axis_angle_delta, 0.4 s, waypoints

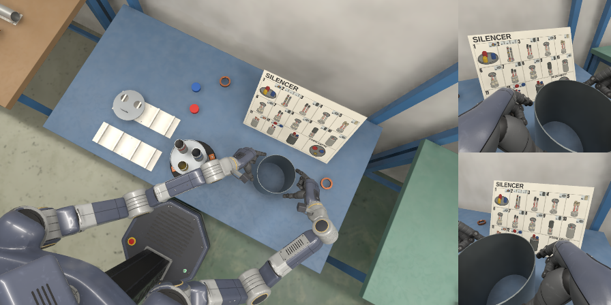R 570 -408 172, 0 58 -82, 100 0 0, 66, tips 15 -8 124, 15 102 125, 6 43 74, -10 40 66, -21 39 60. L 569 -262 171, 0 -57 -82, -100 0 0, 66, tips 15 8 124, 15 -102 125, 7 -44 74, -10 -40 66, -21 -39 60. Base. Camera 385 -223 1260, 16 8 -98, 46 -89 1

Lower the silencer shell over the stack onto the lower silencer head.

right position: -0.1 0.6 -1.8; rotation: -0.85 -0.02 0.53 0.3; gripper: 6.6; thumb: 0.0 0.0 0.0; index: 0.0 0.0 0.0; middle: 0.0 0.0 0.0; ring: 0.0 0.0 0.0; little: 0.1 0.0 -0.1
left position: 0.0 -0.6 -1.8; rotation: -0.52 -0.63 0.58 0.1; gripper: 6.6; thumb: 0.0 0.0 0.0; index: 0.0 0.0 0.0; middle: 0.0 0.0 -0.1; ring: 0.0 0.0 0.0; little: 0.0 0.0 0.0
base: 0.0 0.0 0.0
